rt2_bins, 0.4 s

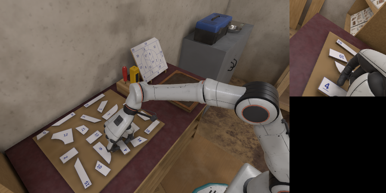R 631 321 24, -1 -1 -100, 7 100 -1, 14, tips 24 40 155, 25 89 157, 9 63 90, -14 58 81, -31 58 73. Base. Camera 240 537 744, 54 -51 -67, -68 -74 1

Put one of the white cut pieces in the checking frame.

0 129 79 164 128 127 93 255 128 128 128 128 128 128 128 129 127 128 130 127 128 129 128 128 128 128
